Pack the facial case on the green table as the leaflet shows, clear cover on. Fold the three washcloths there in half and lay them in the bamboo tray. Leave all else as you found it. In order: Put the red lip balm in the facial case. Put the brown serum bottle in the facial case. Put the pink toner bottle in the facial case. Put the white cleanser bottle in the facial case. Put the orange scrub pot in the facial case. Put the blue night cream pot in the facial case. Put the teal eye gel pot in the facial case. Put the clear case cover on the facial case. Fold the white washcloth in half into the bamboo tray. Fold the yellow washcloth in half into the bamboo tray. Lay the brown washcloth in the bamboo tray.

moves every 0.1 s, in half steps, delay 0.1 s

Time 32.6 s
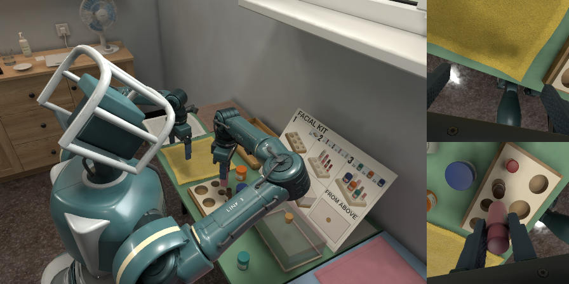C536 R513675440500600500461500408026e541612370 L471680480501600500558499418110e401637504

R498562523502516499500
R501558510502508499500
R500542503
R500522500
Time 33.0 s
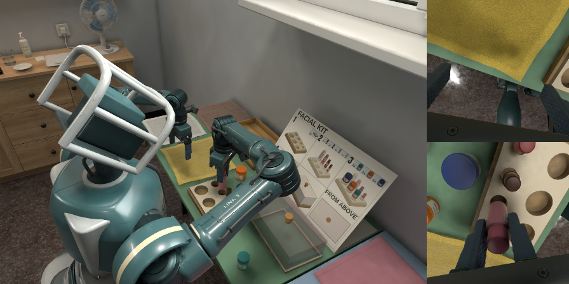C536 R512687445500600500450500414026e539617377 L472680480501600500558499418110e401637504

hold
hold
R500500500
hold
R499502498e497494500
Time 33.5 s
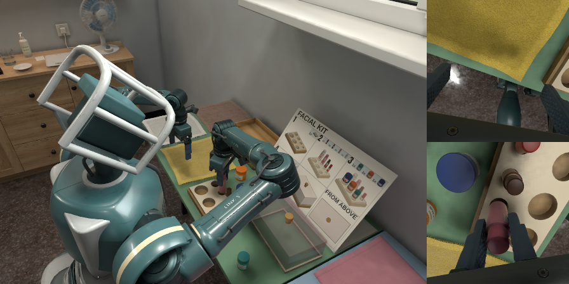C536 R512690446500600500450500414026e539619377 L472680480501600499558499418110e401637504

R499504498
R499506498
R500506497
R502508499
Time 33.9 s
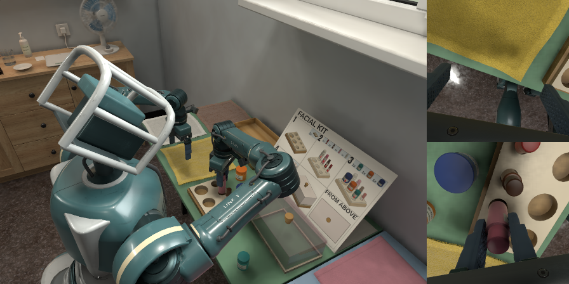C536 R512691445500600500450500414026e539618377 L471680480501600499558499418110e401637504

R502508499
R500508500
R500508500
R500508500
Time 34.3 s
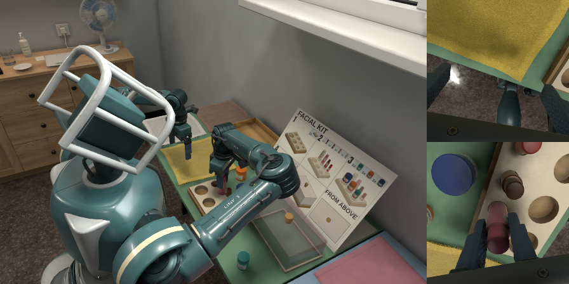C536 R512692445500600500450500414026e539619377 L472680480501600499558499418110e401637504

R500508500
R500508500
R500508500
R500508500
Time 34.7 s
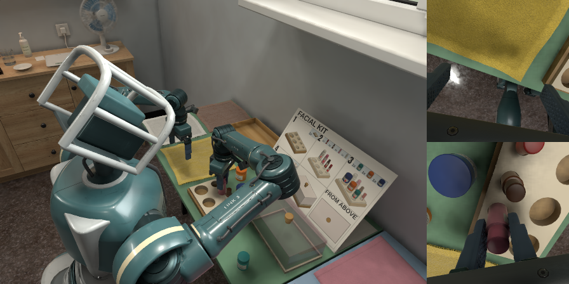C536 R512694445500600500450500414026e539620377 L472680480501600499558499418110e401637504

R500508500
R500506500
R500504500
R500504500
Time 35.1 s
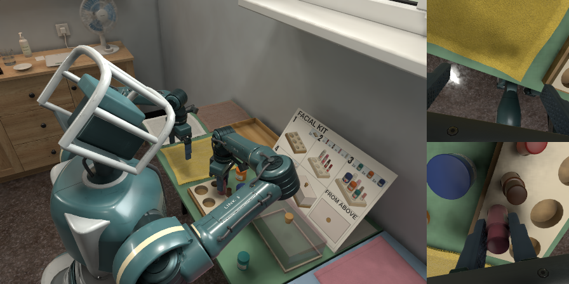C536 R512696445500600500450500414026e539621378 L472680480501600499558499418110e401637504

R500504500
R500504500
R500504500
R500504500
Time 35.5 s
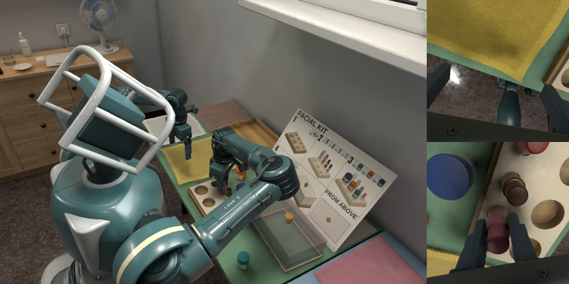C536 R512696445500600500450500414026e539621378 L472680480501600499558499418110e401637504

R500504500
R500506500
R500508500
R500500500
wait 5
R500500500500500500512
hold
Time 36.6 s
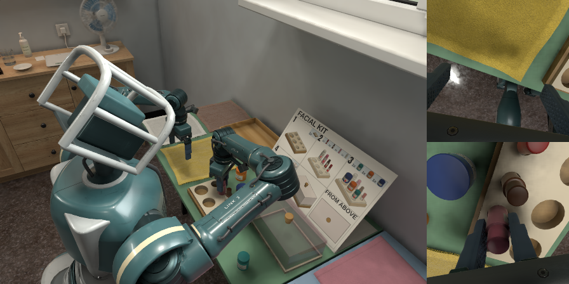C536 R512696445500600500450500414026e539621378 L471680480501600499558499418110e401637504

hold
hold
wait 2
R500482500
R500462500
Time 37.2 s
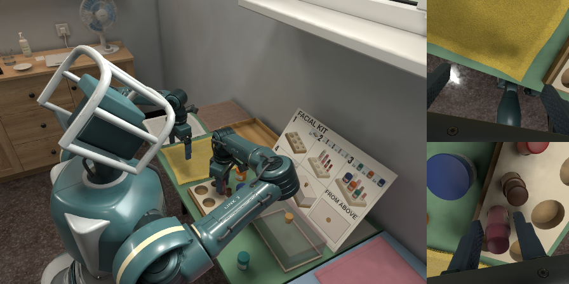C536 R512696445500600500450500414038e539621378 L472680480501600499558499418110e401637504

R500446500
R500442497500498500503
R501448489498486501500
R500462476498472501500
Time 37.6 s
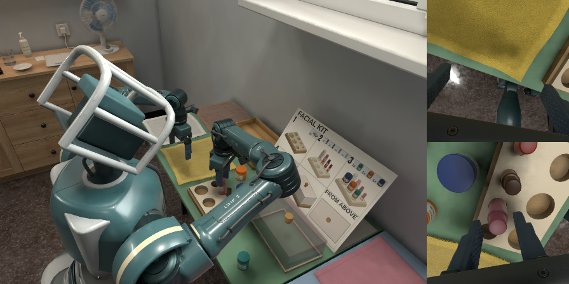C536 R512687445500600500450500413040e539617376 L472680480501600499558499418110e401637504

R503474460500464500500
R505482451500464500500
R507490447500464500500
R507498447498464501504
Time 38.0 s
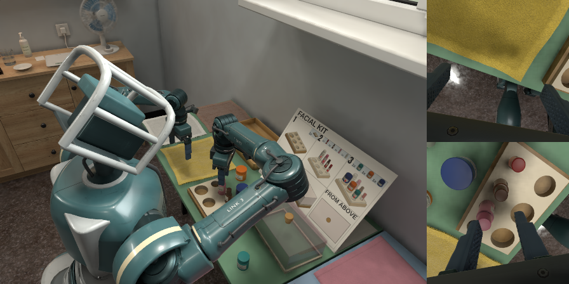C536 R513680438500600500471500404041e542614369 L472680480501600499558499418110e401637504

R507502447500464500500
R507502447500464500504e519498455
R505502445500464500500
R507504444498462501500
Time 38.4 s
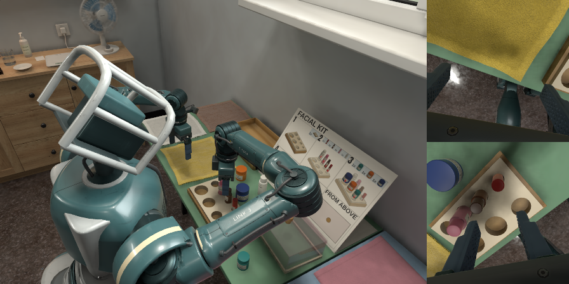C536 R514680427500600500497500400046e547615360 L472680480501600499558499418110e401637504

R507506441498462501500
R508504440500464500503
R510504438500464500500
R511506440500464500500
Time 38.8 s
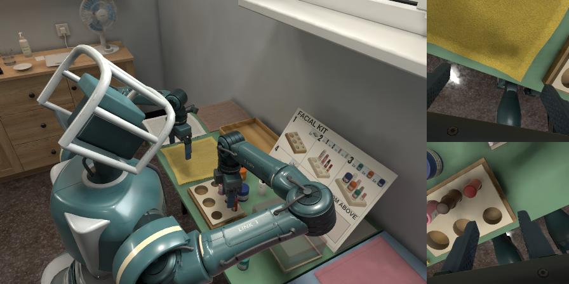C536 R515681414500600500523500403049e551616349 L472680480501600499558499418110e401637504

R513508439499464498500e508508440
R514510437499464498503e506508437
R515510434498464501500
R516510436498464501500
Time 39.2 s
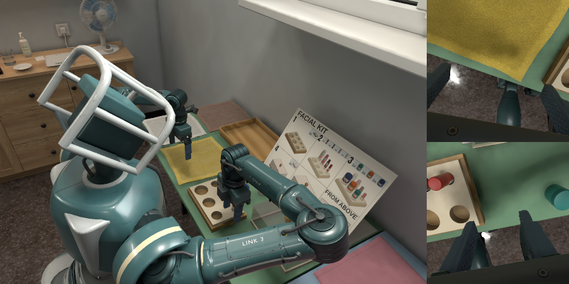C536 R518682402500600500548500412052e553618336 L471680480501600499558499418110e401637504

R519512436500464500500
R520518438500464500500
R521528436500468500500
R523536441499470498500
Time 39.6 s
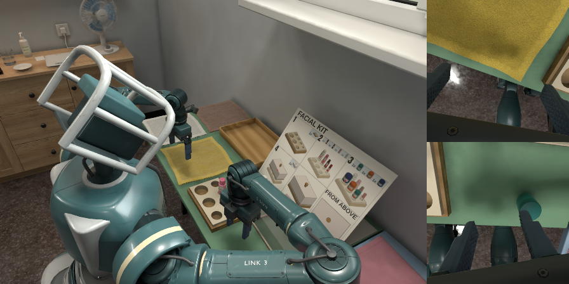C536 R522685388500600500569500428052e553624320 L471680480501600499558499418110e401637504

R519534452499476498500e488522444
R514526467500484500500
R507514483500492500500
hold
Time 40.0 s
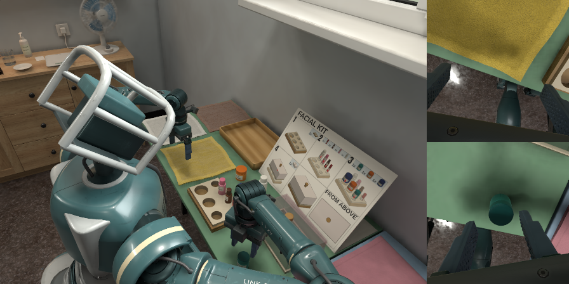C536 R525692378500600500581500441052e551629308 L472680480501600499558499418110e401637504

hold
hold
L515498495500500500496
L532496488500498500488
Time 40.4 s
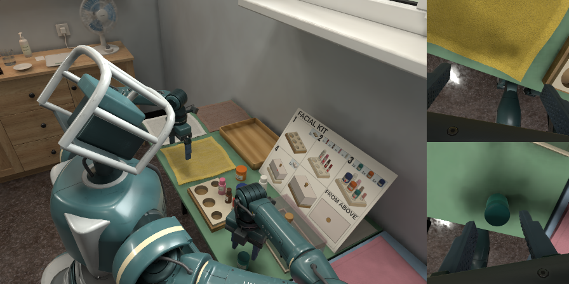C536 R526693377500600500581500442052e551630307 L471680480501600499558499418110e401637504

L552496481
L567494476500498500490
L581494472500498500500
L587496469500496500490
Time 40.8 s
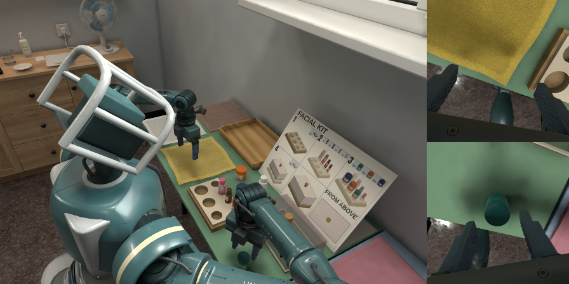C536 R526692377500600500581500442052e551629307 L481679476500600499559499419089e413636505

L589498468
L589498468502496499490e589488481
L589498468502496499500e587486475
L589498468502496499492
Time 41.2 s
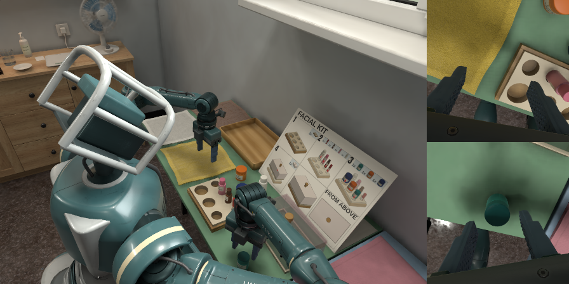C536 R526692377500600500581500442052e551630307 L499679470500600500561500421070e433634502

L589500468
L589502468500496500496
L587504466
L587508466500496500495
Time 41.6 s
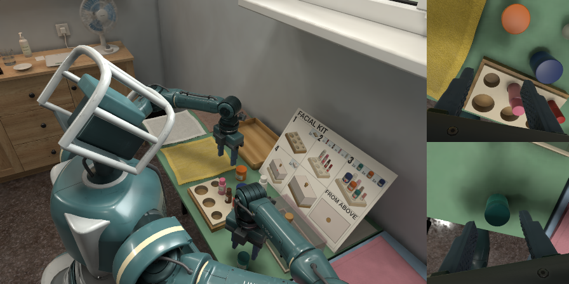C536 R526692377500600500581500442052e551629307 L518678463500600500563500422058e451633495

L586510468
L586512468500496497497
L582514469500496497500e562500438
L576514471
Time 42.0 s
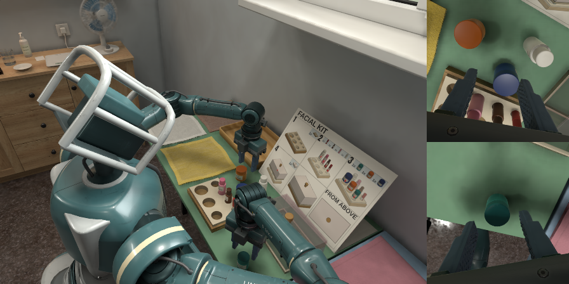C536 R526692377500600500581500442052e551629307 L536680456499600500565500424050e467634483

L560510477502498499500
L542508485
L522506494
L507502499499500498497
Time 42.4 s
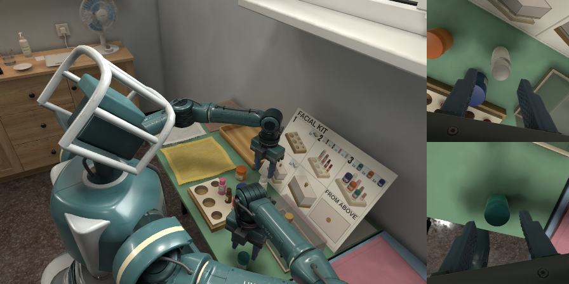C536 R526692377500600500581500442052e551629307 L549683451500600501566501425050e477634471

L500500500
hold
hold
hold
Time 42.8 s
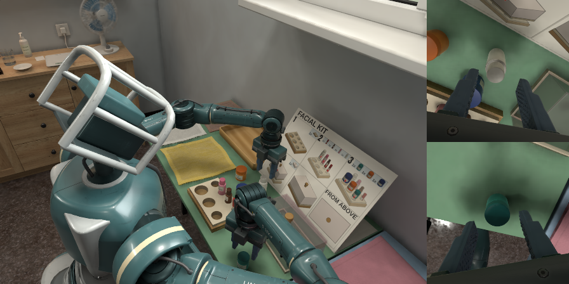C536 R526692377500600500581500442052e551630307 L550683451500600500566500425047e477634470

L498510501
L498522501
L497538503
L498548501
L498554501
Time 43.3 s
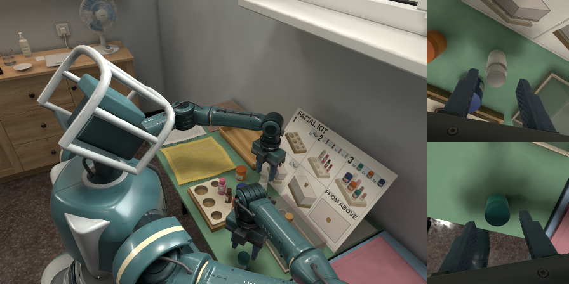C536 R526692377500600500581500442052e551630307 L549687451500600500566500425047e477637471

L500552500
L498544501
L500530500
L500516500
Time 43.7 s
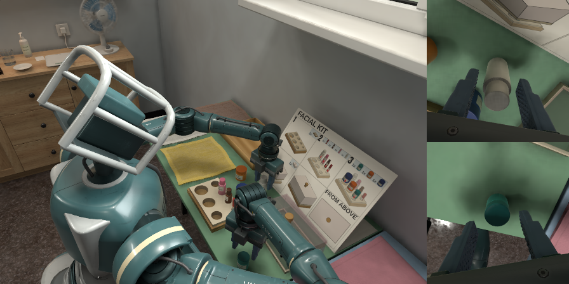C536 R526692377500600500581500442052e551630307 L549698452500600500566500425047e477642472

hold
hold
hold
L500500500500500500496
hold
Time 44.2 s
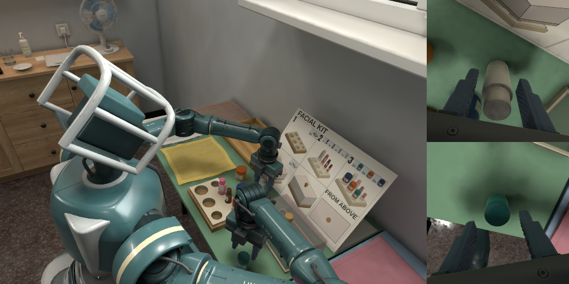C536 R526692377500600500581500442052e551630307 L549700452500600500566500425047e477644472

L500500500500500500496
L500500500500500500496
L500500500500500500496
L500500500500500500496
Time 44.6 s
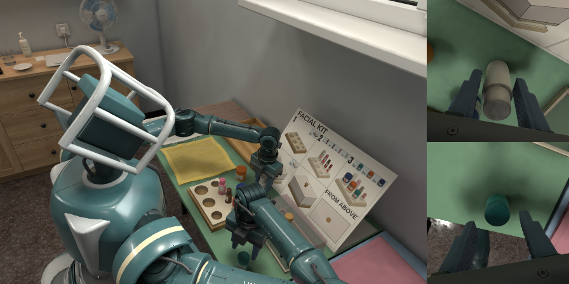C536 R526692377500600500581500442052e551630307 L549700452500600500566500425039e477644472

L500500500500500500496
L500500500500500500496
L500500500500500500496
L500498500500500500496
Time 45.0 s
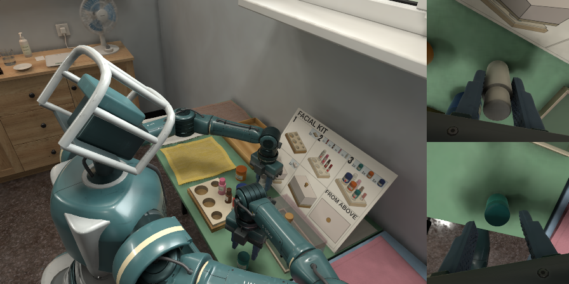C536 R526692377500600500581500442052e551630307 L549700452500600500566500425031e477644472

hold
L500500500500500500496
L500500500500500500505
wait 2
Re500500500 L500486500e500484500
L500470500
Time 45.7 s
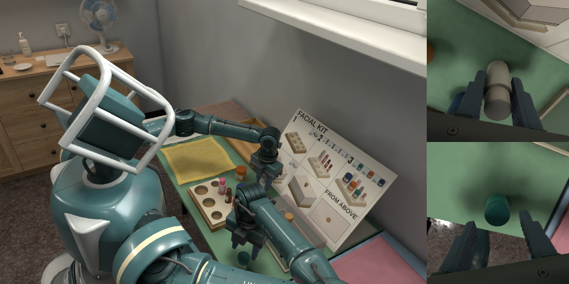C536 R526692377500600500581500442052e551630307 L549700452500600500566500425029e477644472

L500450500
L494440502500498500500
L479430510500494500500
L460432519500488500500
